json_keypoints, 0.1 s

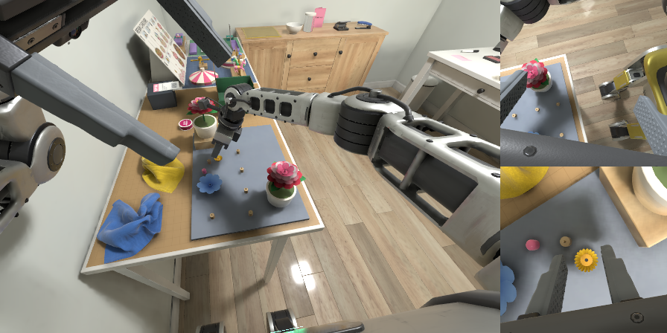R 577 30 60, 11 39 -91, 96 -28 0, 36. L 268 12 419, -13 -63 -76, -91 38 -17, 110. Base. Camera 117 -12 494, 65 -10 -76, -15 -99 0
{"right": {"points": [563.6, -17.2, 169.1, 550.1, 37.8, 59.6, 603.7, 22.1, 59.4]}, "left": {"points": [283.1, 88.4, 511.1, 208.7, 37.4, 408.7, 326.8, -12.4, 430.2]}, "base": [0.0, 0.0, 0.000]}

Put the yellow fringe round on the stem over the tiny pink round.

{"right": {"points": [562.7, -15.9, 154.1, 549.3, 39.0, 44.6, 602.9, 23.2, 44.4]}, "left": {"points": [283.3, 88.4, 511.0, 208.8, 37.4, 408.7, 327.0, -12.4, 430.2]}, "base": [-0.1, 0.0, 0.000]}
